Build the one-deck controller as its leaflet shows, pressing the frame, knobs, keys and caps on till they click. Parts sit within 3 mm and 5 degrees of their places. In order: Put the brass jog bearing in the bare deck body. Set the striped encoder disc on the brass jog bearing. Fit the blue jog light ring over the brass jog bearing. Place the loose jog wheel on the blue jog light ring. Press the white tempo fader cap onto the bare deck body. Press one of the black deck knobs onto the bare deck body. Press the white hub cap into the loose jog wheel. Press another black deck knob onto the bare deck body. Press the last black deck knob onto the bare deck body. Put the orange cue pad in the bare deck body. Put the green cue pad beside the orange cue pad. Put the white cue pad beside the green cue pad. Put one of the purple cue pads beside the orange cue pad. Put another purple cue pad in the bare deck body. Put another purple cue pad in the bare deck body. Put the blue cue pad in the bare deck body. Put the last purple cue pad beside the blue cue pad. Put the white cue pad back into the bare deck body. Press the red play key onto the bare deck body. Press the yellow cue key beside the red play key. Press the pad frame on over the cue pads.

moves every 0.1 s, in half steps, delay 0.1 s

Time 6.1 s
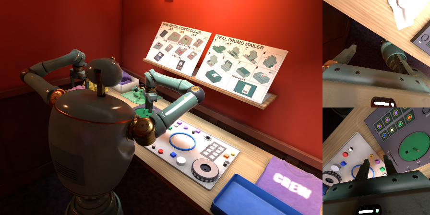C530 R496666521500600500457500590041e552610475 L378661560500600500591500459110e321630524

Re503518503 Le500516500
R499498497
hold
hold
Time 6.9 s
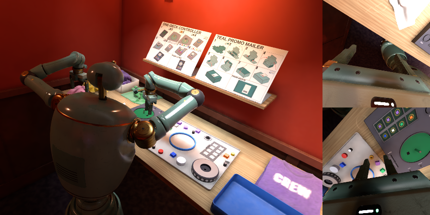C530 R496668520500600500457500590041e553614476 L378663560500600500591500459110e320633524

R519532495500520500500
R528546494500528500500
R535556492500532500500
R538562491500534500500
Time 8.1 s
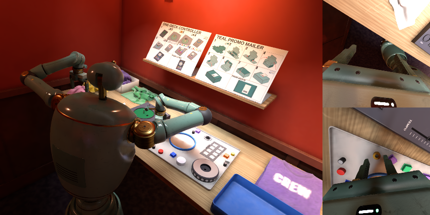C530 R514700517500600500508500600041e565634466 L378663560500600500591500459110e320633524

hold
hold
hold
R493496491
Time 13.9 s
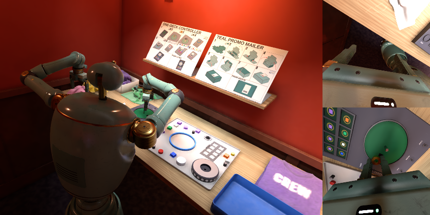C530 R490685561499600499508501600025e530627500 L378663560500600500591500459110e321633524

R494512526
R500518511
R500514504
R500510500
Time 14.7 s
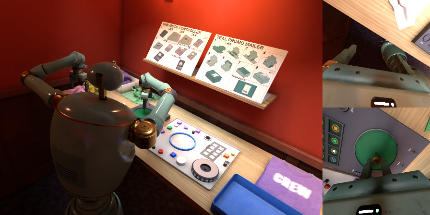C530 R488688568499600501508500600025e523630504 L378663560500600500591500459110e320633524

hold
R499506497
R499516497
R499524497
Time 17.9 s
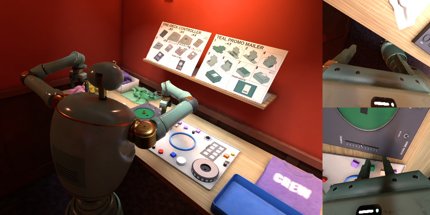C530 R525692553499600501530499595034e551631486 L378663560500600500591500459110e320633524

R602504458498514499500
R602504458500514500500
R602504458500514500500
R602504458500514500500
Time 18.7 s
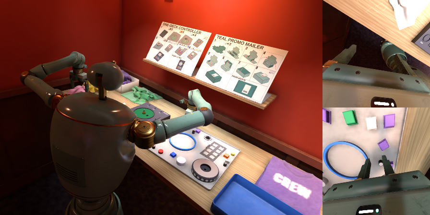C530 R569695535500600501548499588034e567633464 L378663560500600500591500459110e320633524

R603504457498510499500
R600504460499508497500
R591504465501508498500
R577508468501508498500
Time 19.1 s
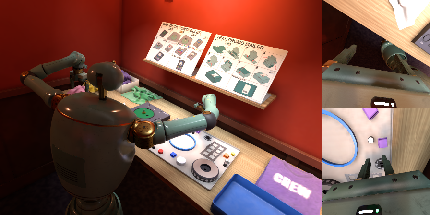C530 R590696527500600500554500584034e569634457 L378663560500600500591500459110e320633524

R552514477
R528520489
R510520497
R503516499
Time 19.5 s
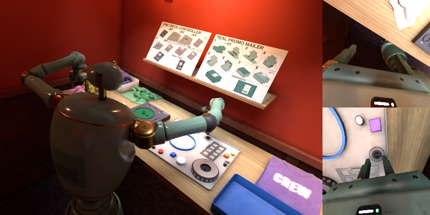C530 R600699523500600500557500582034e570637457 L378663560500600500591500459110e320633524

R498508499
R498502499
hold
hold
R500506500
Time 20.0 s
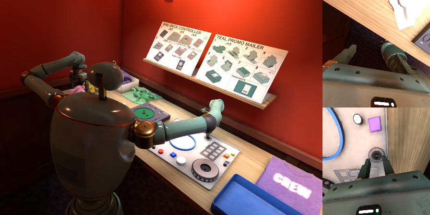C530 R600701523500600501557499582034e570638457 L378663560500600500591500459110e320633524

R502512501
R502520501
R500524500
R501522498
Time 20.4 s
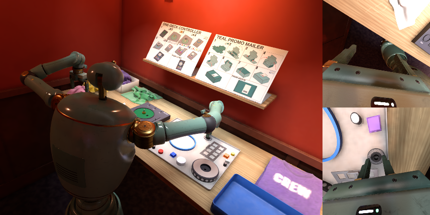C530 R600704523500600500557499582034e570639457 L378663560500600500591500459110e320633524

R501516498
R500510500
R498506499
hold
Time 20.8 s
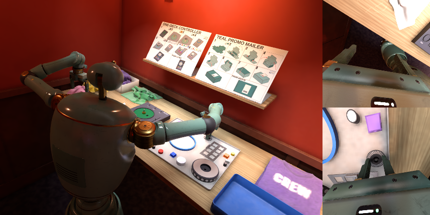C530 R600708523501600500557499582034e570641458 L378663560500600500591500459110e320633524

hold
hold
R500498500500500500467
hold
hold
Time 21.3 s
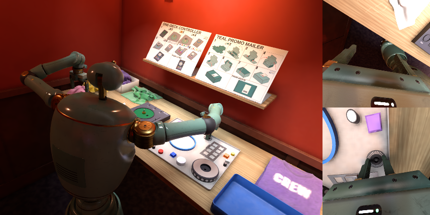C530 R600708523501600500557499582019e570641458 L378663560500600500591500459110e320633524

hold
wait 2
R500494500
R498486499
R483470504
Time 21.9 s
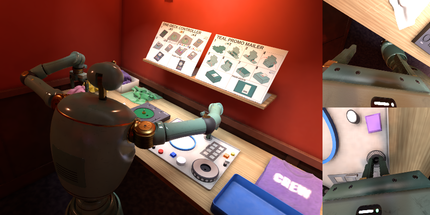C530 R600707523501600500557499582017e570641458 L378663560500600500591500459110e320633524

R463458511
R435460524
R411468534
R399476540
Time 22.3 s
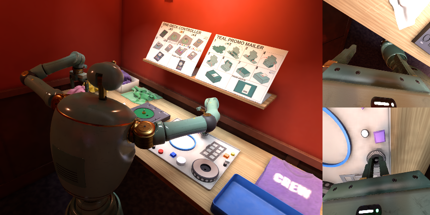C530 R590700527501600501557499582017e570637457 L378663560500600500591500459110e320633524

R396480541499500502500
R394482540
R394482540
R397482539
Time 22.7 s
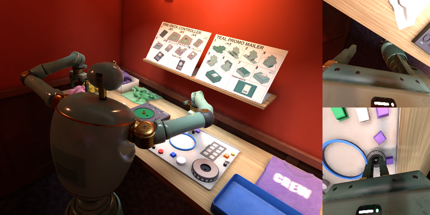C530 R568696536501600500557499582017e567634462 L378663560500600500591500459110e321633524

R397482539
R397482539
R397482539
R398482542
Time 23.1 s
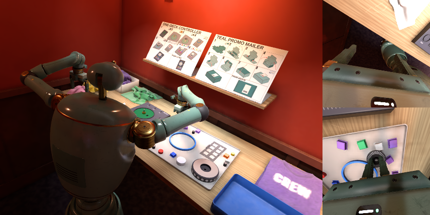C530 R546692544500600500557499582017e562632472 L378663560500600500591500459110e321633524

R396482541
R397484539
R397484539
R396482541
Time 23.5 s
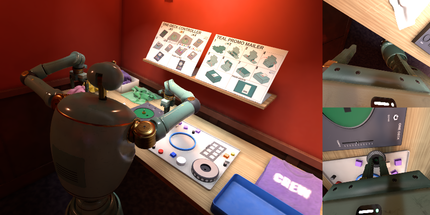C530 R524689553500600500557500582017e553630484 L378663560500600500591500459110e321633524

R398482542
R398482542
R399484540
R407484534
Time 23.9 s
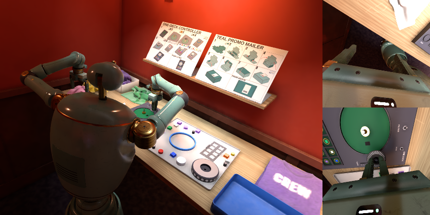C530 R503685562500600500557500582017e538629496 L378663560500600500591500459110e321633524

R422488530
R449502521
R471516512
R490518505
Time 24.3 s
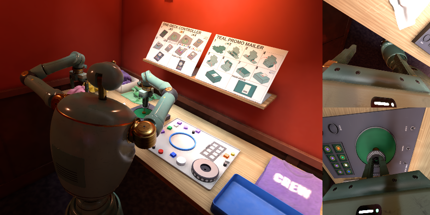C530 R488685568500600500557500582017e524628503 L378663560500600500591500459110e321633524

R496512500
R499508497
R501504498
hold
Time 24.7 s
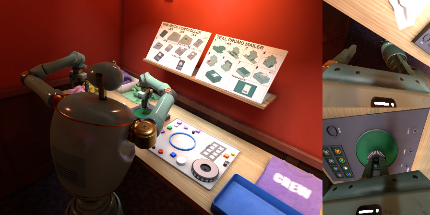C530 R487687568500600501557500582017e523630504 L378663560500600500591500459110e320633524

hold
hold
R501506498
R501514498502500501500
R501520498
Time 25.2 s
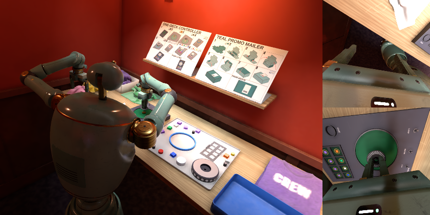C530 R487688568500600501557500582017e523631504 L378663560500600500591500459110e320633524

R501522498
R501524498
R501524498
R500520500
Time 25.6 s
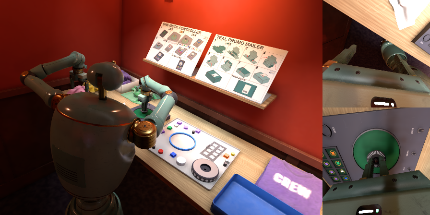C530 R487693568499600501557499582017e524634504 L378663560500600500591500459110e320633524

R500514500
R501508498
R501504498
hold
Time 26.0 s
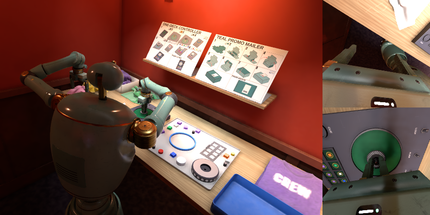C530 R488696568499600501557499582017e524636505 L378663560500600500591500459110e320633524

hold
R500500500500500500515
R500500500500500500512
hold
hold
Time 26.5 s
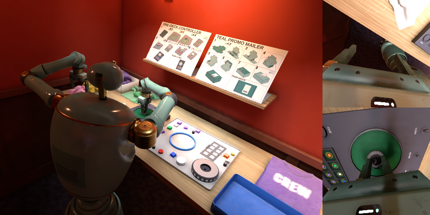C530 R488696568499600501557499582029e524636505 L378663560500600500591500459110e320633524

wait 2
R499486497
R501472496
R510460487500502500500
R521460469500504500500
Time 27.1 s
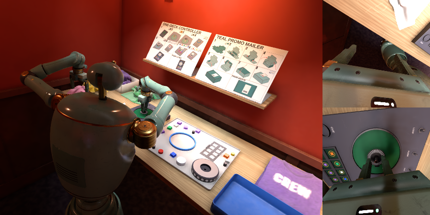C530 R488693568499600501557499582029e525634504 L378663560500600500591500459110e320633524

R539474444500506500500
R553492424500506500496
R562502413498506499500
R563508411498506499500e588508434
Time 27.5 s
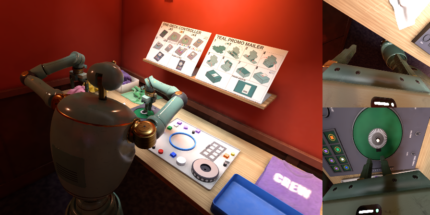C530 R497689555500600502560498580025e537630497 L378663560500600500591500459110e320633524

R561510410497506501500
R561512410497506501500
R562510408498506499500
R564510409498506499500
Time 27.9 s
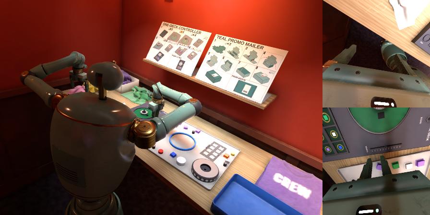C530 R510691537500600502564499577025e555631482 L378663560500600500591500459110e320633524

R563510411496506499500
R561510410496506499500
R561510410498506499500
R561510410498506499500
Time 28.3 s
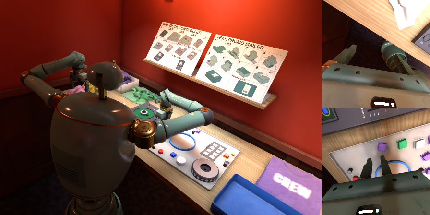C530 R523693518500600502567498574025e567633463 L378663560500600500591500459110e320633524

R561510410
R560510414497504501500
R553510424
R544512436498502499500
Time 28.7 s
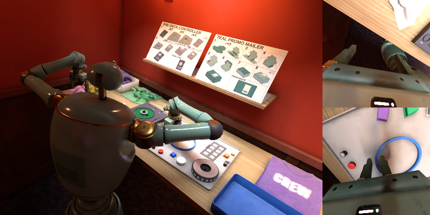C530 R536695500500600502569499572025e573636440 L378663560500600500591500459110e320633524

R530518456498502499500
R516522476498502499500
R506522490
R501516496
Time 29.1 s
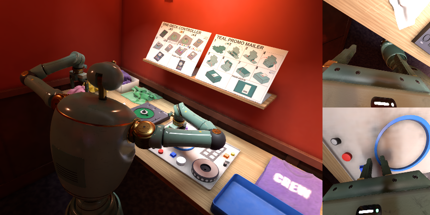C530 R541699493500600501570499571025e574639428 L378663560500600500591500459110e320633524

R498508499
hold
R500500500
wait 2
R500506500
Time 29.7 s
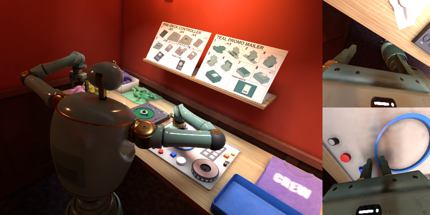C530 R541700493500600501570499571025e574640428 L378663560500600500591500459110e320633524

R500512500
R500520500
R500524500
R498522499
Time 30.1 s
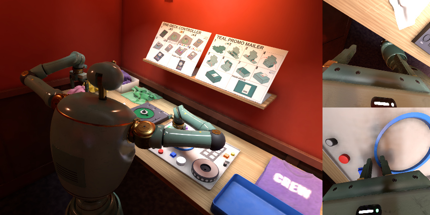C530 R541703493500600501570499571025e574641428 L378663560500600500591500459110e320633524

R499516497
R501510498
R500508500
hold
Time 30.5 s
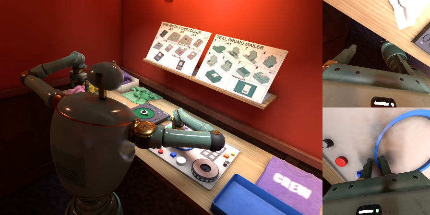C530 R541707493500600501570499571025e574642428 L378663560500600500591500459110e320633524

hold
hold
R501498498500500500475
hold
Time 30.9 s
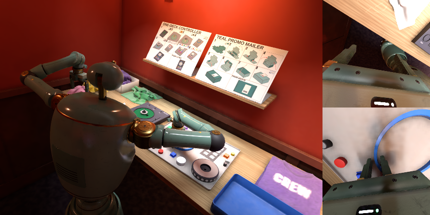C530 R541708493500600501570499571025e574642429 L378663560500600500591500459110e320633524

hold
hold
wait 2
R500494500
R497486501
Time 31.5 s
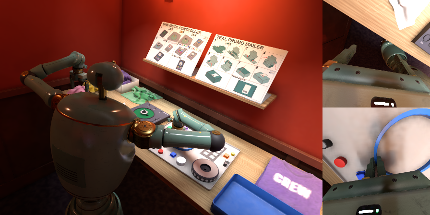C530 R541707493500600500570499571008e574642428 L378663560500600500591500459110e320633524

R487470510
R475458520
R452458539e495470567
R434464558
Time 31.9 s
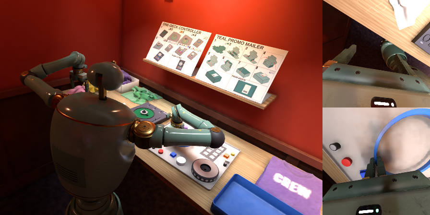C530 R538701496500600501570499571008e574640432 L378663560500600500591500459110e320633524

R424468567
R424470567
R424468567
R422468568500500500500
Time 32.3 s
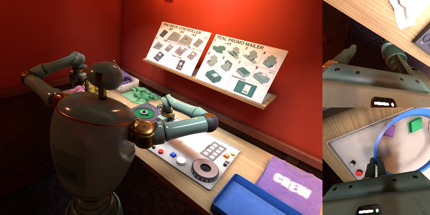C530 R522694510501600500570500571008e571634453 L378663560500600500591500459110e320633524

R421472570
R421476570
R423476571
R423476571
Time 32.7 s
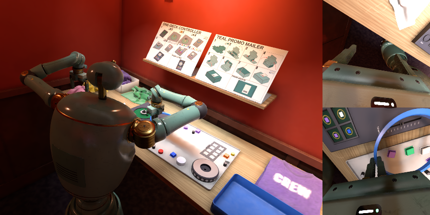C530 R505688524501600499570500571008e560631474 L378663560500600500591500459110e320633524

R421480570
R421484570
R420488572
R423492571
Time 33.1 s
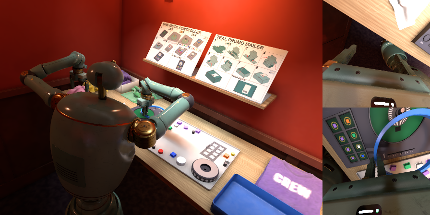C530 R488685539500600499570501571008e545628491 L378663560500600500591500459110e320633524

R430496563
R443498553
R462508537
R481518521
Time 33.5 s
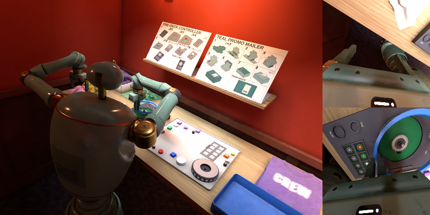C530 R474684551500600499570500571008e528627501 L378663560500600500591500459110e320633524

R494518509
R499514502
R501508498
R503504499
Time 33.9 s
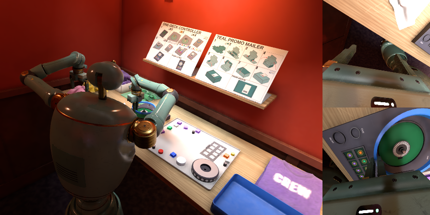C530 R473688553500600500570500571008e525630503 L378663560500600500591500459110e320633524

hold
R500500500
hold
hold
R501506498
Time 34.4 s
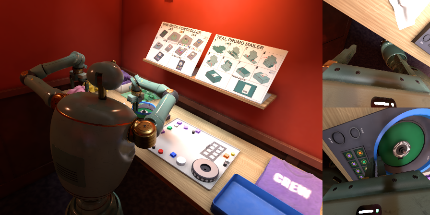C530 R473688553500600500570500571008e525630503 L378663560500600500591500459110e320633524

R501514498
R501522498
R501526498
R500528500
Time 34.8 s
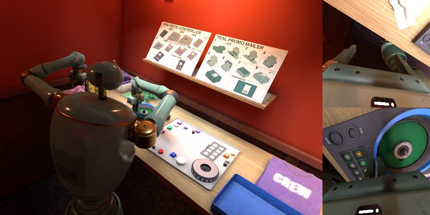C530 R473692553500600500570500571008e525632503 L378663560500600500591500459110e320633524

R500526500500500500500
R500522500
R501516498
R501510498
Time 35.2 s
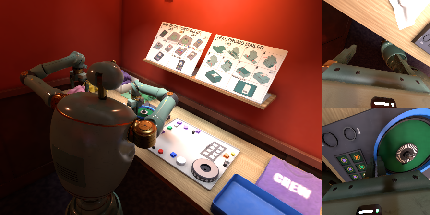C530 R473697553500600499570500571008e525635504 L378663560500600500591500459110e320633524

R501506498
hold
hold
hold
R499500497498500499514
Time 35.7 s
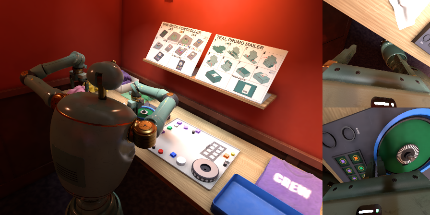C530 R473698553500600500570500571008e526636504 L378663560500600500591500459110e320633524

R499500497498500499508
hold
hold
hold
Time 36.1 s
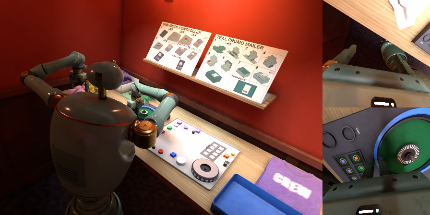C530 R473699553500600499570500571016e526636504 L378663560500600500591500459110e320633524

hold
R500494500
R503488499
R513476488
R529468475
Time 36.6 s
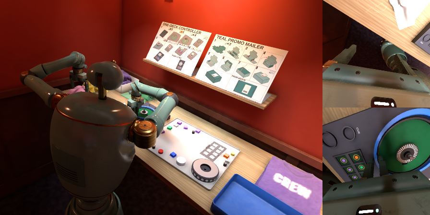C530 R473697553500600499570500571016e526636504 L378663560500600500591500459110e320633524

R554472455
R573484439500500500503
R582494429
R582498427
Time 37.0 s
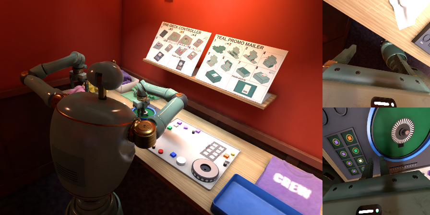C530 R485692543500600500570500571019e538632497 L378663560500600500591500459110e320633524

R583498425
R583498425
R581500424
R579500424
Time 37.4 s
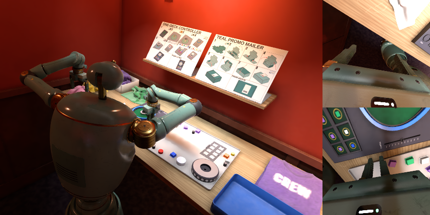C530 R503692528500600501570500571019e555631482 L378663560500600500591500459110e320633524

R579498424
R579498424
R579498424
R577500423
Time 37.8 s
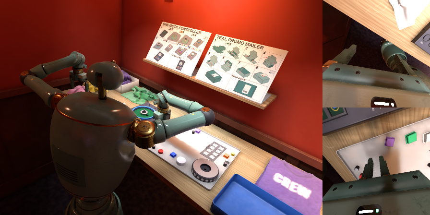C530 R520692512500600501570499571019e567631461 L378663560500600500591500459110e320633524

R577500423
R576498422
R576498420
R576500420
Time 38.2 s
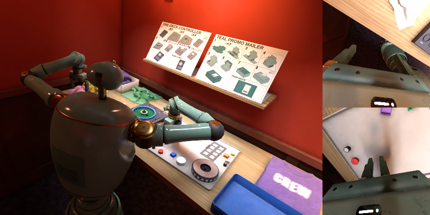C530 R536692496500600500570500571019e573634437 L378663560500600500591500459110e320633524

R576500420
R576498420
R574498420
R574498420
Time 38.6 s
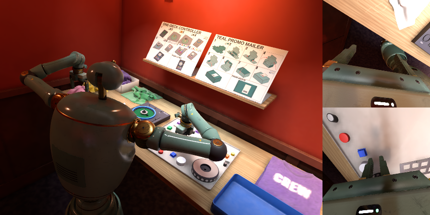C530 R552691479500600500570500571019e571641412 L378663560500600500591500459110e320633524

R574500420e461548414
R574500420500500500500
R573500419
R571500418
